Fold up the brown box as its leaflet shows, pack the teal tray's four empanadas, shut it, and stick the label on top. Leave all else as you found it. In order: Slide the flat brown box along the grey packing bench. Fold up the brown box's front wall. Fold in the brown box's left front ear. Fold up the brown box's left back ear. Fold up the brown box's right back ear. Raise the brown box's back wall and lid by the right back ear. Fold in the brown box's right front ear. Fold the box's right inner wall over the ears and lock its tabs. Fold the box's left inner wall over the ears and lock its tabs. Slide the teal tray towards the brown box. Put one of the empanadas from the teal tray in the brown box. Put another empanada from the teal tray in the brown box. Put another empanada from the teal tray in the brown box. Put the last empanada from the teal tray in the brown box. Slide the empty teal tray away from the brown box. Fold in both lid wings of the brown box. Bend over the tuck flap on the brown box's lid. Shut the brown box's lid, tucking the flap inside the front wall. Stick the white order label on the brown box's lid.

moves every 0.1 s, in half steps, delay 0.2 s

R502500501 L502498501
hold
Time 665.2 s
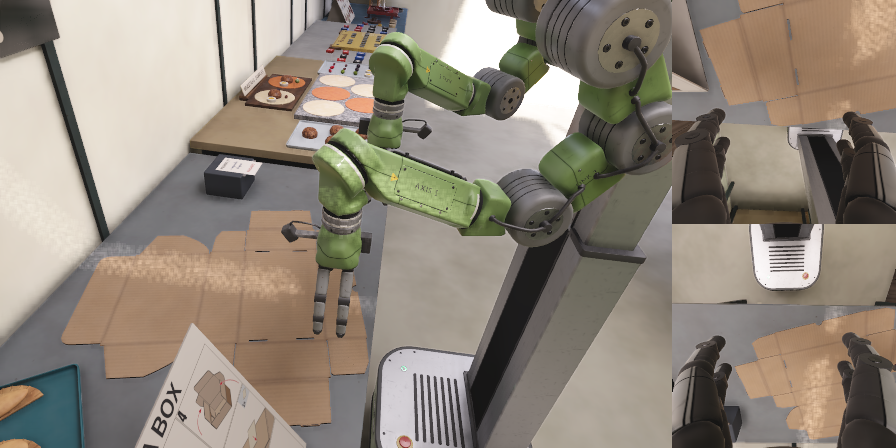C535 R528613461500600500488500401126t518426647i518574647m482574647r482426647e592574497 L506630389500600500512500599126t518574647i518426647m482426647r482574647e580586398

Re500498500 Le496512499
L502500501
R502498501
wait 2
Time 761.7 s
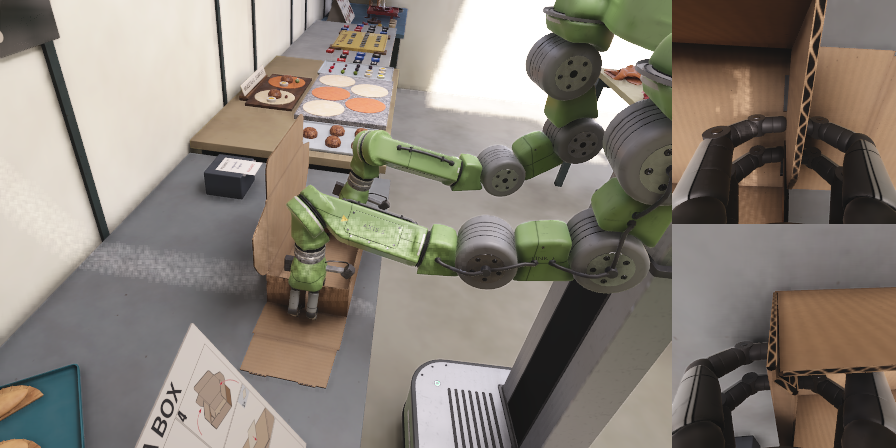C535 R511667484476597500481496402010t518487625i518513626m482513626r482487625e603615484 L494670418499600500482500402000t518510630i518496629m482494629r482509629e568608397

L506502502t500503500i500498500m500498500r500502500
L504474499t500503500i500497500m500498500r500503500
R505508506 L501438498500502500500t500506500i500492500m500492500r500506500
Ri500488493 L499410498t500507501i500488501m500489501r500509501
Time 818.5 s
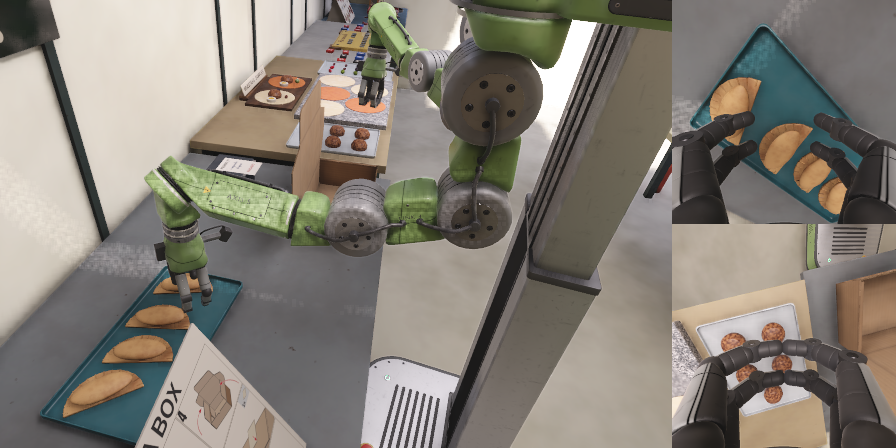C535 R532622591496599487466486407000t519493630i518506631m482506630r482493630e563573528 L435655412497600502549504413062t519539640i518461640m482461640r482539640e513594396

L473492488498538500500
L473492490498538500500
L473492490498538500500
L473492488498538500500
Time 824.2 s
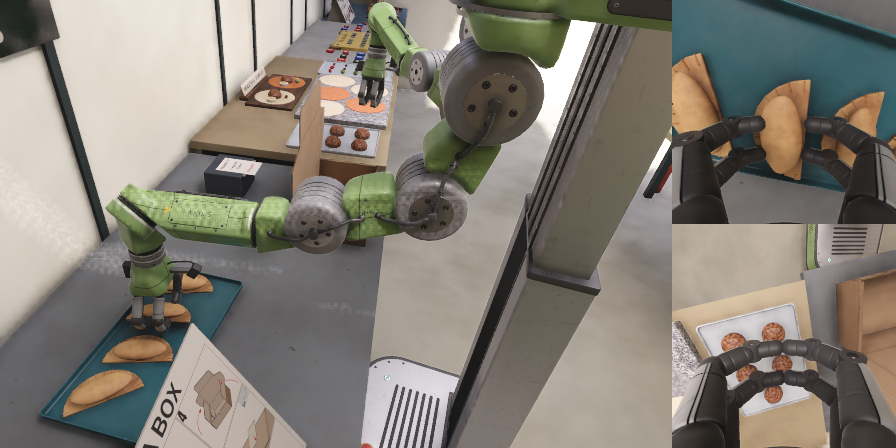C535 R533622591496599487466486407000t519493630i518506631m482506630r482493630e563573528 L422666407500600500499500400036t519527630i518475629m482474629r482526630e498593396

hold
L502492504488500501500
L502484508474500500500
L501478514466500500500
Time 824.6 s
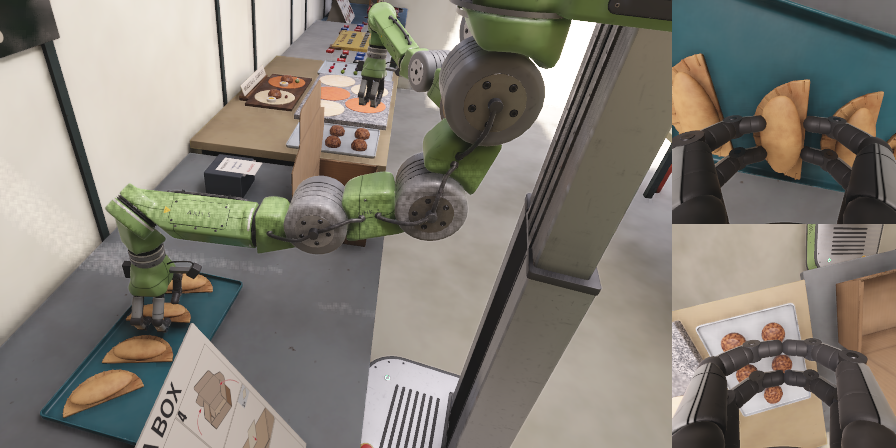C535 R532622591496599487466486407000t519493630i518506631m482506630r482493630e563573528 L422666407500600500499500400035t519526630i518475629m482474629r482526630e498593396

L501476516462500500500
L501476520462500500500
L503478522462500500500t500497500i500504500m500503500r500495499
L503482520462500500500
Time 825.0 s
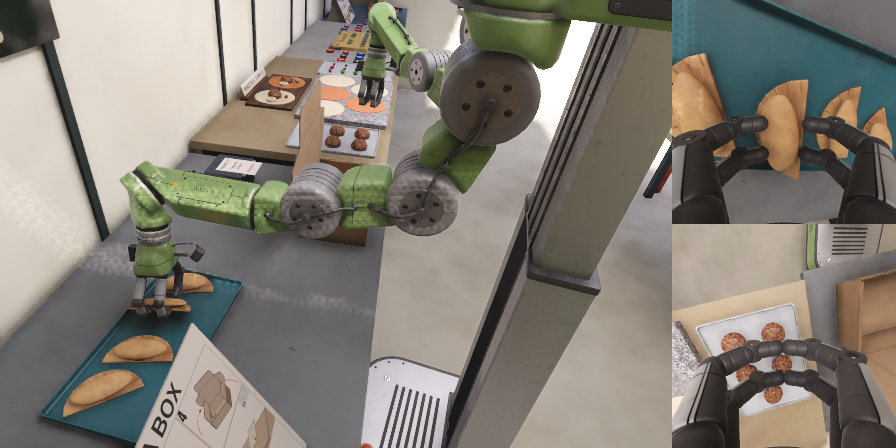C535 R532622591496599487466486407000t519493630i518506631m482506630r482493630e563573528 L422662409500597476499476403032t519525630i518477629m482477629r482524630e496591402

Rm500498499 L503484520464500502500t500497500m500503500
L501488518470502500500i500503499
L501494520474500500500t500497499i500504499m500504499r500496499
L501498518478500501500t500497499m500504499r500496499
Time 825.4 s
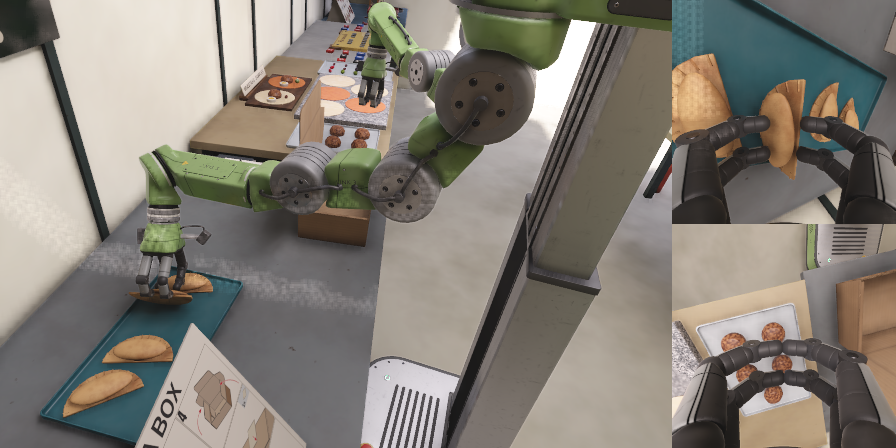C535 R532622591496599487466486407000t519493630i518506631m482506630r482493630e563573528 L422658413500588452499452412027t519522630i518479629m482479629r482521629e492586412

L503500518482500501500r500497499
L504496508490500499500t500499500i500500501m500500501r500499500
L504494496498500500500t500503501i500496501m500496501r500503501
L503496490514500501500t500506502i500493502m500493502r500506502
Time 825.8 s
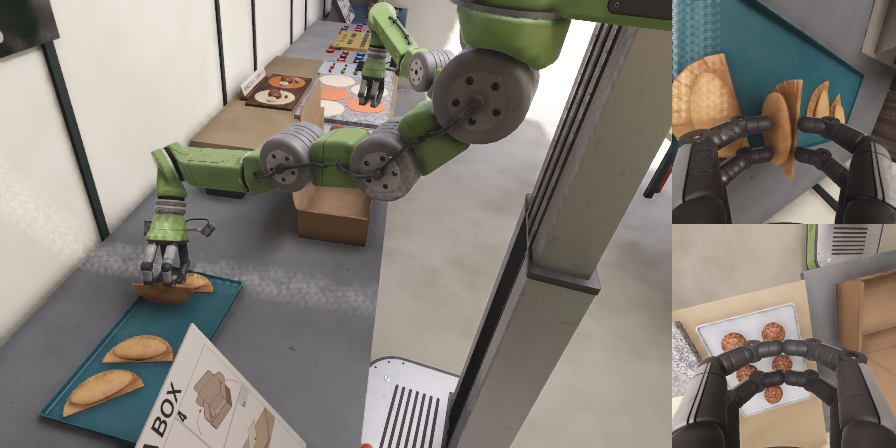C535 R532622591496599487466486407000t519493630i518506631m482506630r482493630e563573528 L422657417500579439499439421022t519520629i518482629m482482629r482519629e487581420

L503502490528500500500r500506501
L503504488536500500500
L503506488538500500500e525528453
L501506490540500500500m500499500r500501500
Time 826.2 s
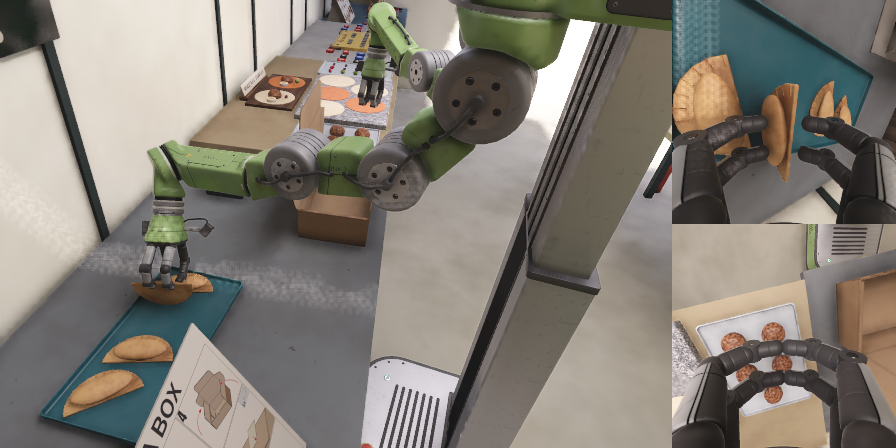C535 R532622591496599487466486407000t519493630i518506631m482506630r482493630e563573528 L422657416500584446499446416032t519525631i518476630m482476630r482523630e489583417

L500508492538500498500t500499500i500501500m500501500r500500501
L500510494538500498500m500501500
L502512494540500500500t500497500i500503500m500503500r500497500
L502514496538500500500t500497499i500503499m500503499r500497499
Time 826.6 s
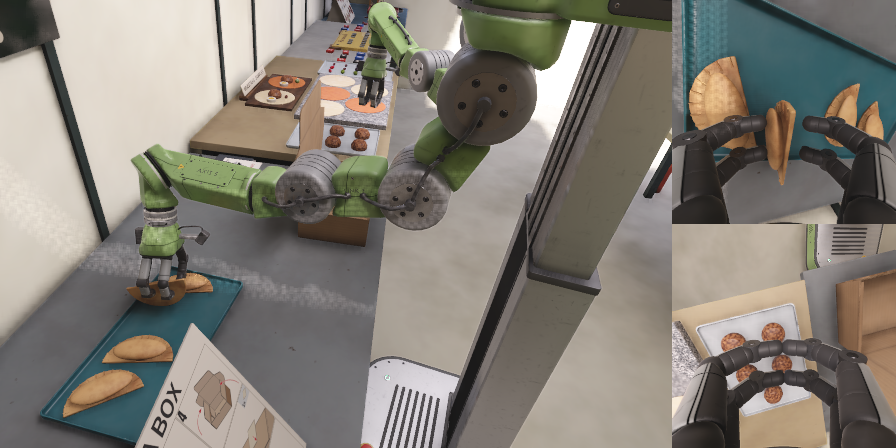C535 R532622591496599487466486407000t519493630i518506631m482506630r482493630e563573528 L422659415500596474499474404034t519525631i518475631m482475631r482525631e494588408

L502514500534500500500t500497498i500504498m500504498r500495497
L500510502522500499500t500497498i500505498m500505498r500495498
L500504504t500497499
L500500506
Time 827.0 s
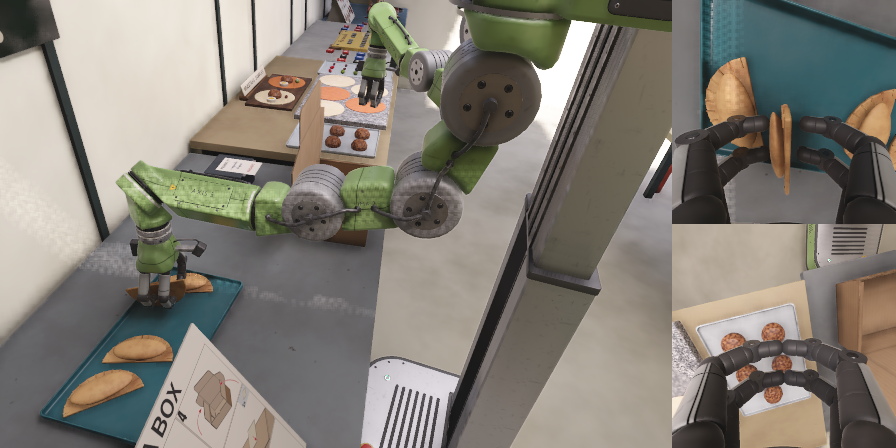C535 R532622591496599487466486407000t519493630i518506631m482506630r482493630e563573528 L422662416500600499499499400027t519522630i518479630m482478629r482521629e497591401

L502498506t500498500i500503500m500503500r500498500
L502498502t500498500r500498500
L502500500t500498502i500503502m500502502r500497502
Lt500497502i500503502m500503502
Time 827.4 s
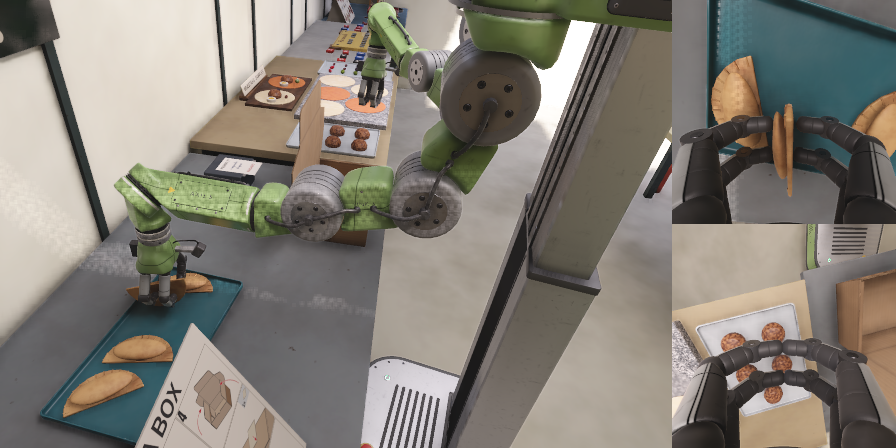C535 R532622591496599487466486407000t519493630i518506631m482506630r482493630e563573528 L422663417501600500499500400021t519519629i518483629m482482629r482518629e497591400

Lt500496501i500503501m500498501r500497501
Lt500496500i500505500r500501500
L502500498t500501500i500501500m500501500r500499500
Lt500499499i500504498m500505499r500497499
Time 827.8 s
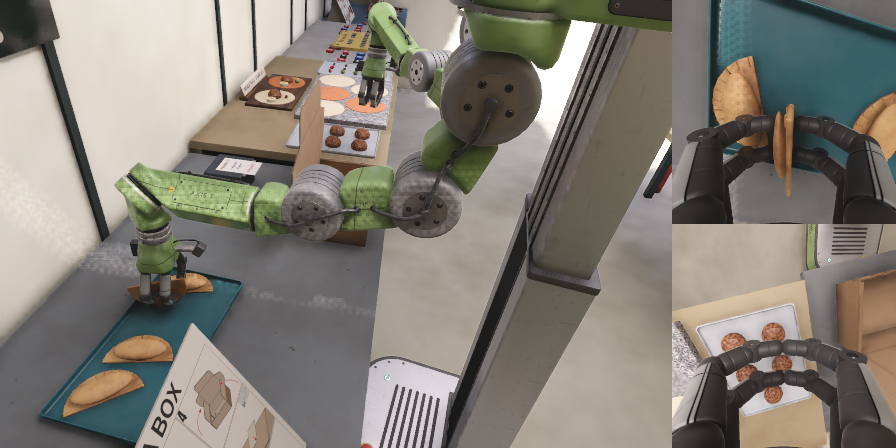C535 R532622591496599487466486407000t519493630i518506631m482506630r482493630e563573528 L422663418500600500499500400016t519516631i518485631m482483631r482516631e497591401

Lt500498498i500505497m500508498r500494498
L502494498i500504497m500505498r500496498
L504466498r500496498
L514438503
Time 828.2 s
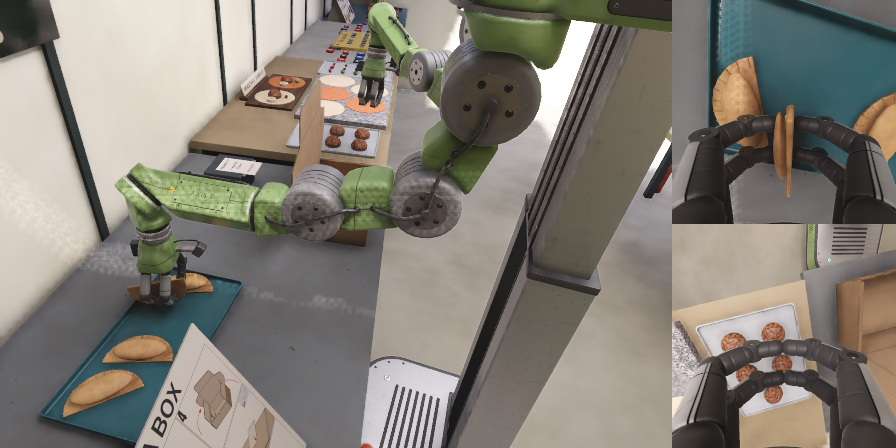C535 R532622591496599487466486407000t519493630i518506631m482506630r482493630e563573528 L422663418500600500499500400013t519515630i518487630m482484630r482516630e497591401

L545430517500502502500i500503499r500495498
L580442533500506500500m500504498
L602458542500506498500
L610468545500506498500
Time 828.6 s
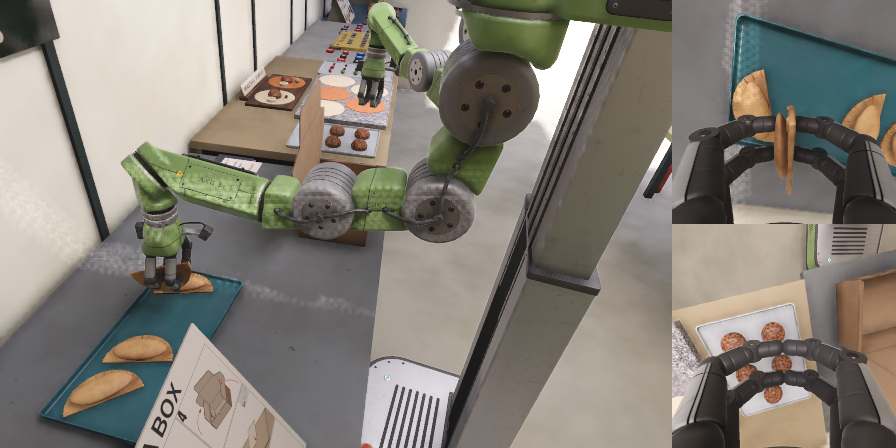C535 R532622591496599487466486407000t519493630i518506631m482506630r482493630e563573528 L425653419500600500498500400012t519515630i518487629m482484630r482516630e501589401

L612476545500508498500r500495497
L612478545500508498500
L614480541500508498500
Re498498500 L616480535500506498500e575508484
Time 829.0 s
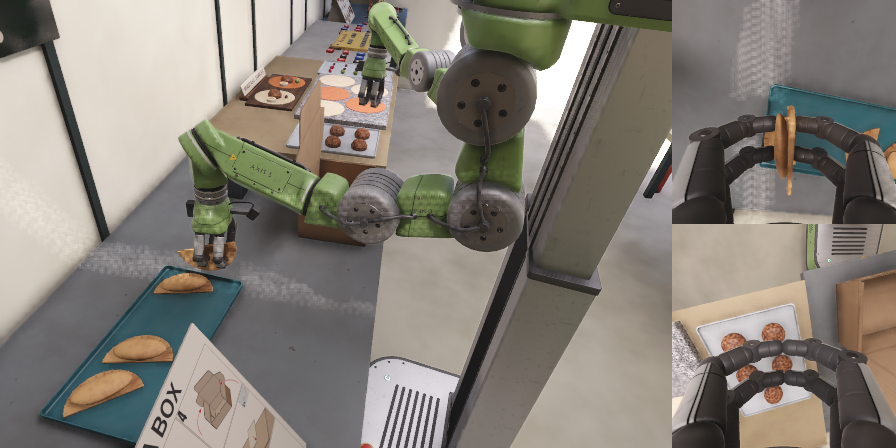C535 R533622591496599487466486407000t519493630i518506631m482506630r482493630e563573528 L449646429499600500493500400012t519515630i518487630m482484630r482516630e519591400

L618480529500506496500e573512478
L617480525500506496500
L616480529500506496500
L614484541500506498500
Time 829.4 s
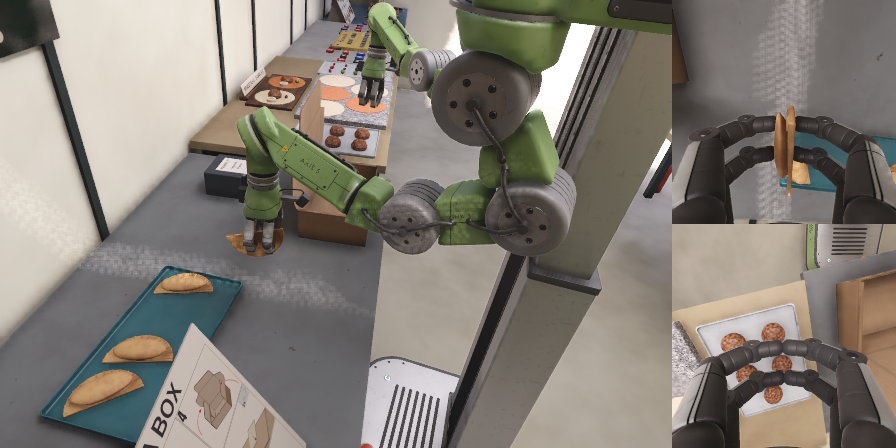C535 R533622591496599487466486407000t519493630i518506631m482506630r482493630e563573528 L472641436499600500489500401012t519515630i518487630m482484630r482515630e536592397

L603486560
L590488577
L573492592506500496500
L556496601510500495500
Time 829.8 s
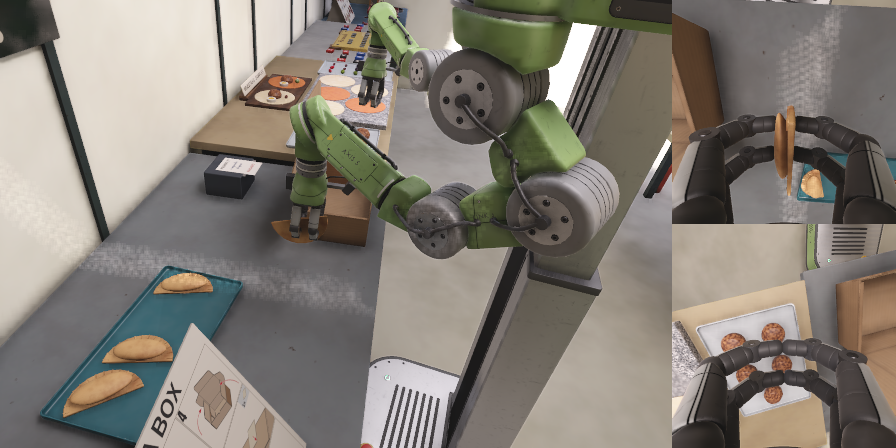C535 R533622591496599487466486407000t519493630i518506631m482506630r482493630e563573528 L492638444499600500486500401012t519515630i518487630m482484630r482515630e546590391

L540496611514500495500
L527496616516502497500
L521498617518500497500
L519498617520500497500
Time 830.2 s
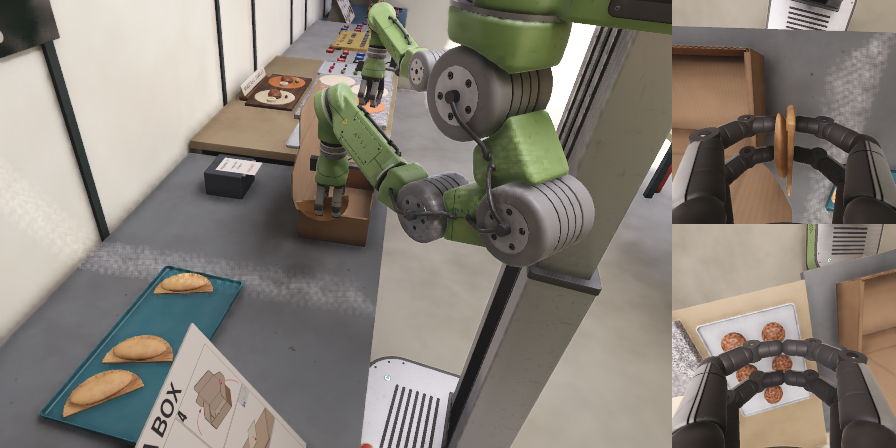C535 R532622591496599487466486407000t519493630i518506631m482506630r482493630e563573528 L504637468501600506486506401012t519515630i518487630m482484630r482515630e543588397

L517498617520500497500t500499500r500494497
L517498617520500497500
L517498617520500497500
L517498617520500497500
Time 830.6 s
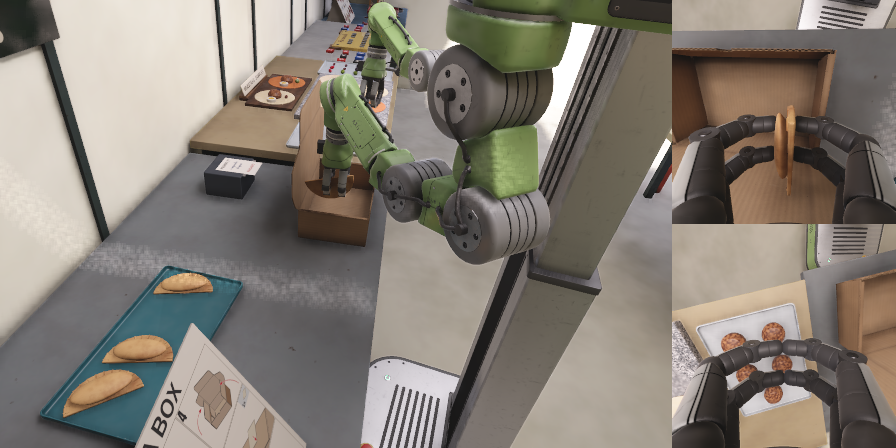C535 R532622591496599487466486407000t519493630i518506631m482506630r482493630e563573528 L508637493503598517486518403012t519515630i518487630m482484630r482515630e538589410

Rm500499498 L517498617520500499500
L517498615520500499500
Rm500499499r500501499 L516498603518500499500
L513502587516500499500i500502500
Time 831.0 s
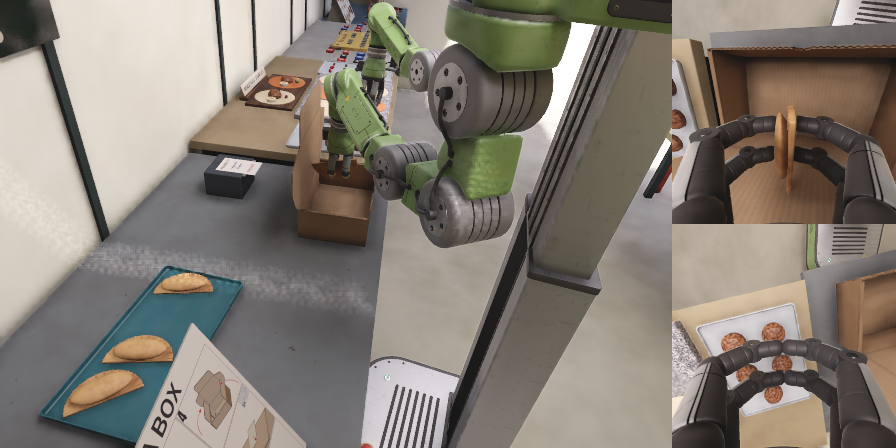C535 R532622591496599487466486407000t519493630i518506631m482506630r482493630e563573528 L511638517505596529486529405012t519515630i518487630m482484630r482515630e535588425

L509528553516500499500
Rm500498499 L505558522516500499500
Rr500502499 L502582502514500499500i500503499
L500584500514500499500
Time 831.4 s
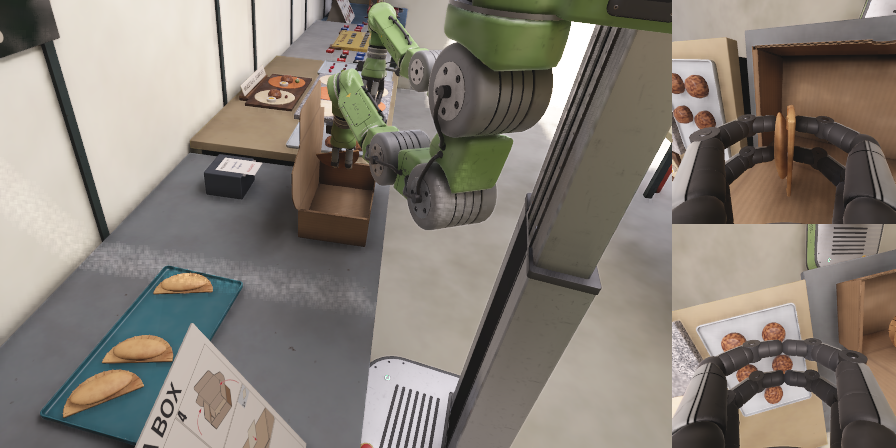C535 R532622591496599487466486407000t519493630i518506631m482507630r482493630e563573528 L513641533506592538486539409012t519515630i518487630m482484630r482515630e533587435

L500576500514500499500
L502564500512500499500
Rm500497499 L502548500510498499500
L502532500i500502499
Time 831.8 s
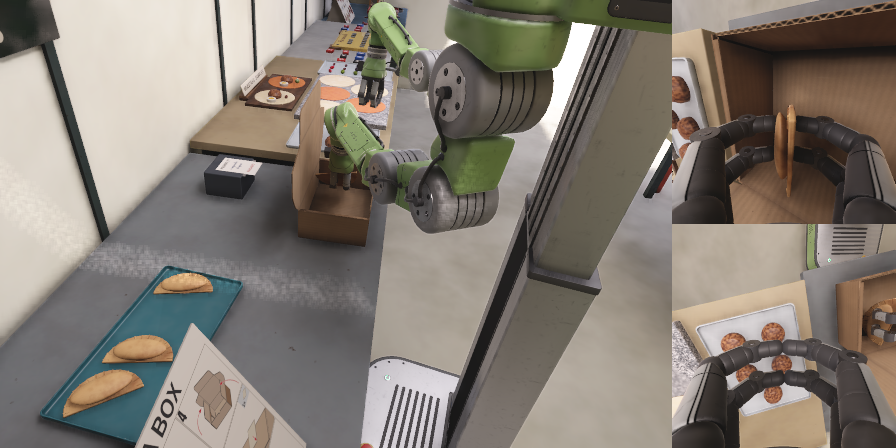C535 R532622591496599487466486407000t519493630i518506631m482507630r482493630e563573528 L513657533507588546487547413012t519515630i518487630m482484630r482515630e534594432

L500516498504500500500
hold
hold
Lm500504499
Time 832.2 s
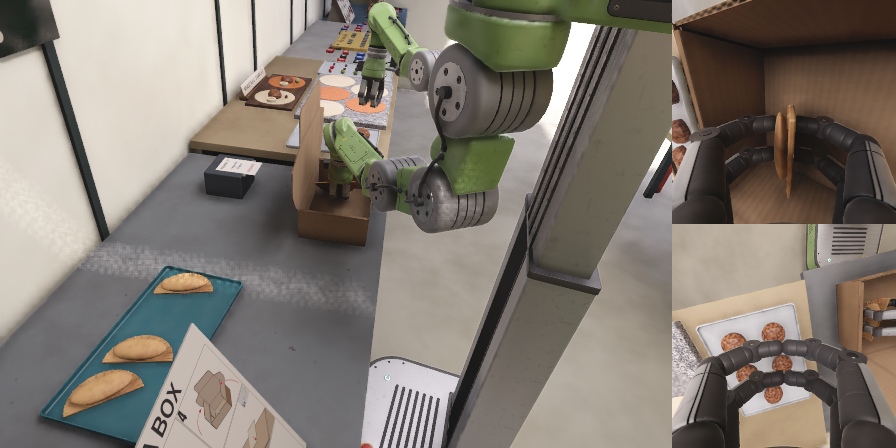C535 R532622591496599487466486407000t519493630i518506631m482506630r482493630e563573528 L513663534508586550487550415012t519515630i518487630m482484630r482515630e534598430

hold
Rm500498499
L502502496
L500502494498500500500
L500504494m500503499r500496498
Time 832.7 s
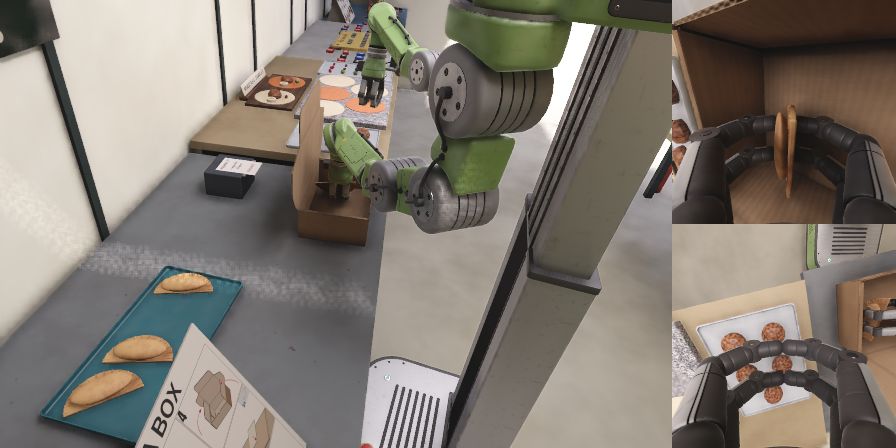C535 R532622591496599487466486407000t519493630i518506631m482506630r482493630e563573528 L513663534507586550487550415012t519515630i518487630m482484630r482515630e534598430

L500504494t500499500i500501500m500501500r500499499
L500504494t500501500i500499500m500499500r500501500
L500502492t500502500i500498500r500501500
L500502494t500501500i500499500
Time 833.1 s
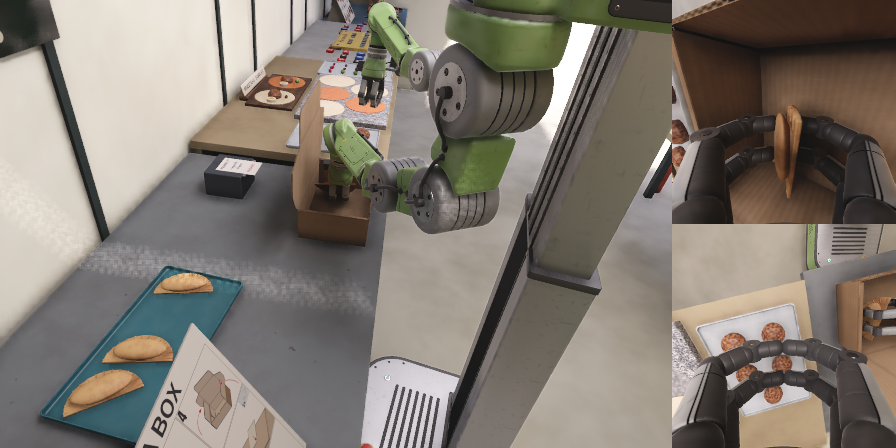C535 R532622591496599487466486407000t519493630i518506631m482506630r482493630e563573528 L513663533507587549487550414012t519515630i518487630m482484629r482515630e534598430

L500502494498500500500t500501500i500499500
L500500494t500502500i500497500m500498500r500502500
L500500492t500508500i500490500m500491501r500508500
L501502490498500502500t500502500i500495500m500495501r500504500
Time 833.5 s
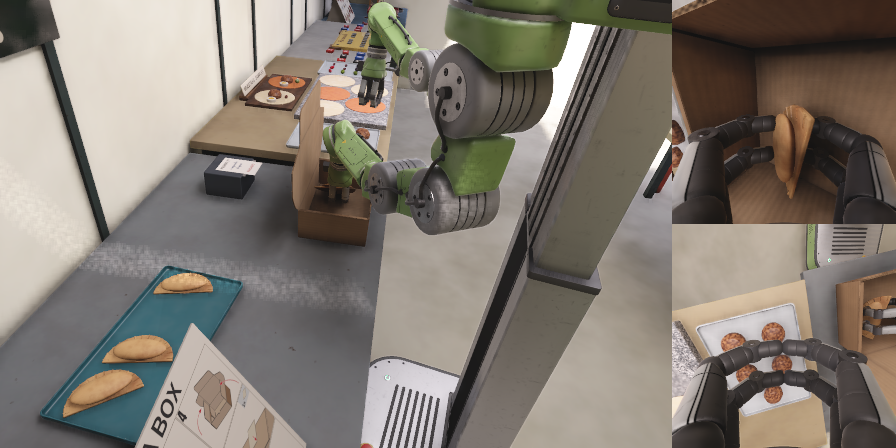C535 R532622591496599487466486407000t519493630i518506631m482506630r482493630e563573528 L513664532508587548487549414015t519517631i518486630m482483629r482517630e534598430

L499502488496500502500t500506500i500492500m500492501r500509500
L499500488496500502500t500501500i500497500m500499500r500504500
L499502488494500500500t500507500i500492500m500494500r500507500
L501502488494500500500t500501500i500498500m500499500r500501500
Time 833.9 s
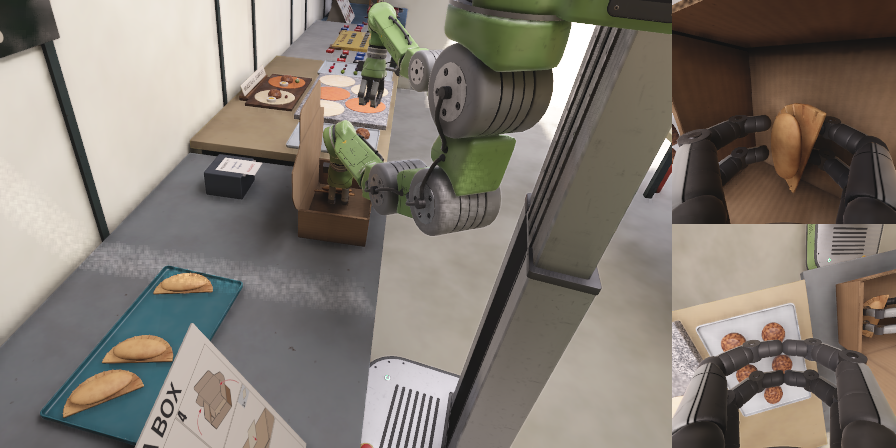C535 R532622591496599487466486407000t519493630i518506631m482506630r482493630e563573528 L513665530507588546487547413028t519523631i518478630m482475630r482525631e534598429

L499500484490500501500t500506500i500493500m500494500r500505500
L497498478488500503500t500501500i500498500m500499500r500501500
L497494476486500503500t500507501i500493502m500493503r500506503
L499494478486500501500t500506502i500493504m500494504r500506504
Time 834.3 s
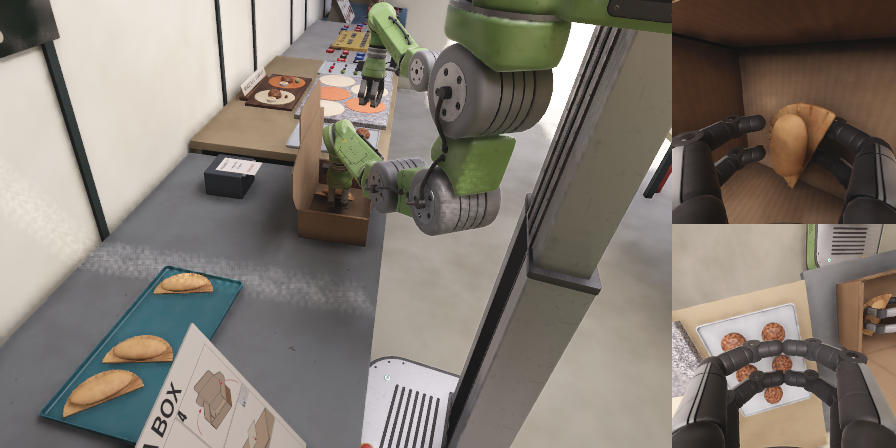C535 R532622591496599487466486407000t519493630i518506631m482506630r482493630e563573528 L512666528506591541487542410039t519528631i518473630m482472630r482529631e534598429

L501494486490500501500t500505502r500505504
hold
L502498498m500499501
hold
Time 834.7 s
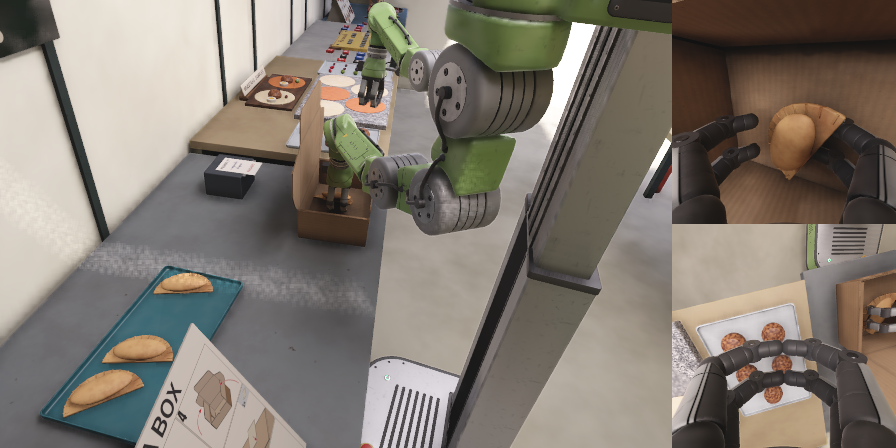C535 R532622591496599487466486407000t519493630i518506631m482506630r482493630e563573528 L512665524505594534486534407053t519534633i518466634m482466634r482535635e534596430

L502494498t500502503i500498503m500498503r500502503
L502466496t500505507i500496506m500496506r500504506
L503434490r500503505
L501406476i500498503m500498503
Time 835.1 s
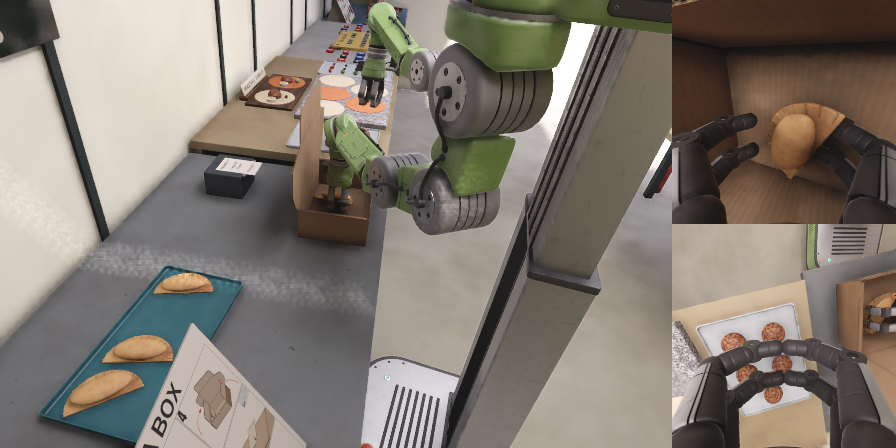C535 R532622591496599487466486407000t519493630i518506631m482506630r482493630e563573528 L512664524505594534486534407055t519535635i518464636m482464636r482537637e534596430

L498396458498500500500r500499500
L492418425490500501500
L486452395482500501500
L483480377478500503500
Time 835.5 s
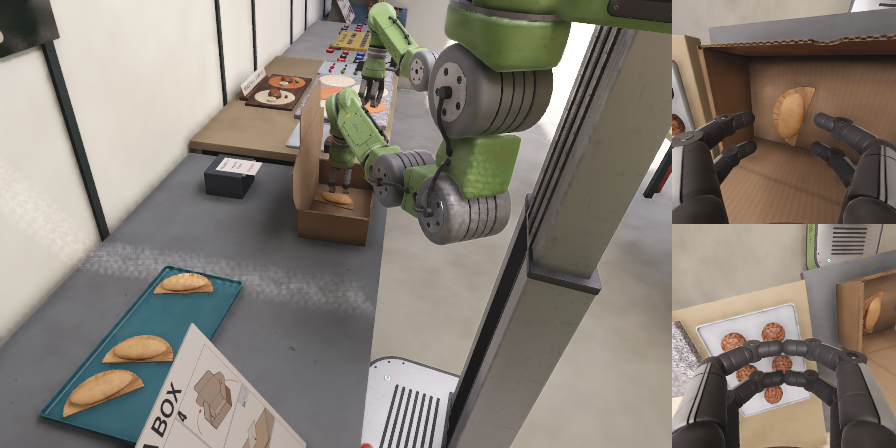C535 R532622591496599487466486407000t519493630i518506631m482506630r482493630e563573528 L512646519505594534486534407062t519539640i518461640m482461640r482539641e535592426

L484492371478500503500
L484498371478500503500e516506435
L484500371480500503500
L484500371478500503500
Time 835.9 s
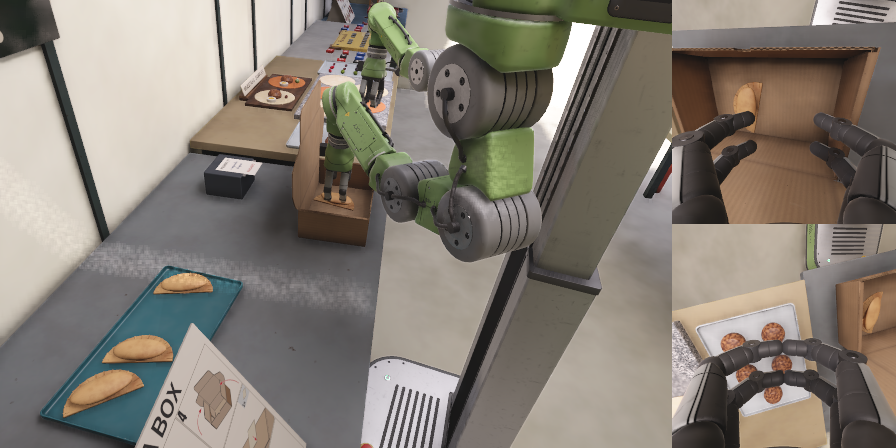C535 R532622591496599487466486407000t519493630i518506631m482506630r482493630e563573528 L508642494503598521486521403062t519539640i518461640m482461640r482539640e538590413

L482500371478500501500
L473502372478500501500
L463504376480500503500
L447508385
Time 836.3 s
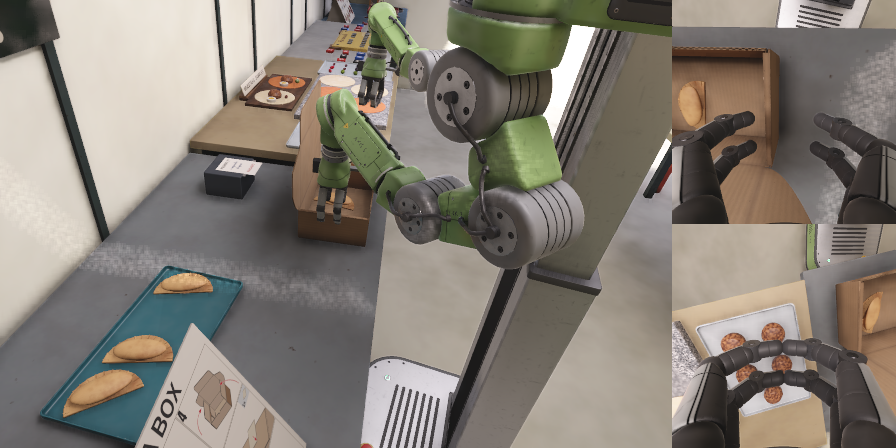C535 R532622591496599487466486407000t519493630i518506631m482506630r482493630e563573528 L505641471501600509485509402062t519539640i518461640m482461640r482539640e542590399

L430512394
L411516411
L396514430
L383514451498498502500
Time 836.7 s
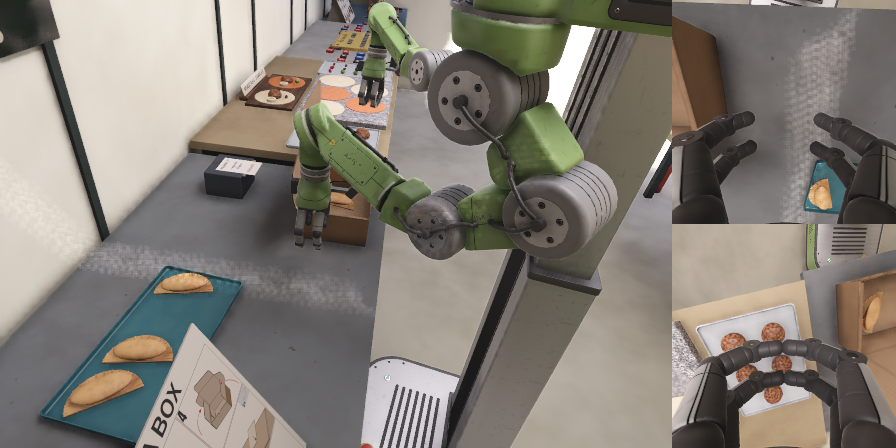C535 R532622591496599487466486407000t519493630i518506631m482506630r482493630e563573528 L492643446500600501485501401062t519539640i518461640m482461640r482539640e546590391

L376512465498496502500
L376510467498496502500
L380510457500496502500
L392510435500496502500
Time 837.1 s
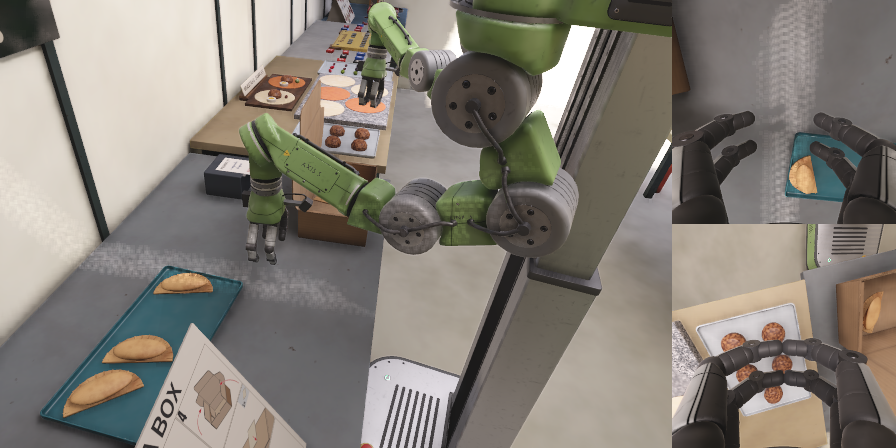C535 R532622591496599487466486407000t519493630i518506631m482506630r482493630e563573528 L469646437501600500487501401062t519539640i518461640m482461640r482539640e536592397

L403512414
L416512401500496504500
L420512395
L422512393498496502500
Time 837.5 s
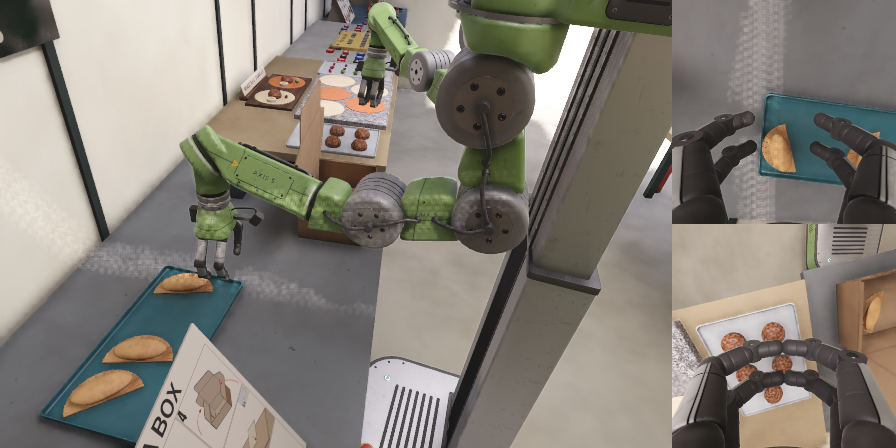C535 R532622591496599487466486407000t519493630i518506631m482506630r482493630e563573528 L449648426502600500489501401062t519539640i518461640m482461640r482539640e521592399

L422512395
L426512399500496502500
L433512406
L446508423
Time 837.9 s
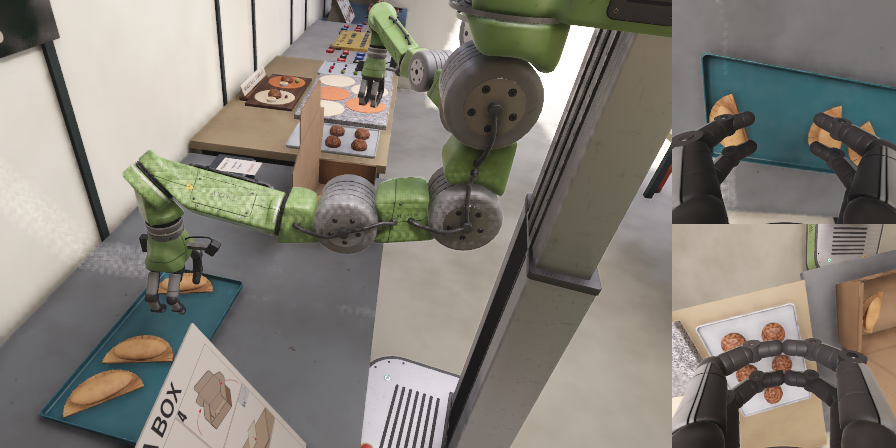C535 R532622591496599487466486407000t519493630i518506631m482506630r482493630e563573528 L431650403501600500491501400062t519539640i518461640m482461640r482539640e509591395

L459506442
L478502465498498502500
L493500486
hold
